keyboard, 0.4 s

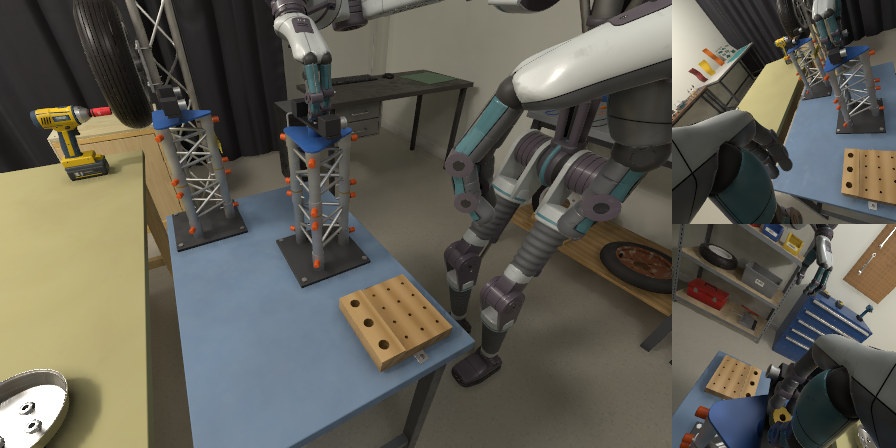R -43 189 649, 2 100 -5, 31 -6 -95, 18, tips 21 34 154, 34 70 155, 9 74 155. L 166 149 223, 0 100 0, 91 0 -41, 48, tips 21 -24 153, 34 -92 155, 10 -93 155. Base. Camera 1283, 0 60 80, 100 1 0

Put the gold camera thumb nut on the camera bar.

R> a2 f3 w1 j1 x15
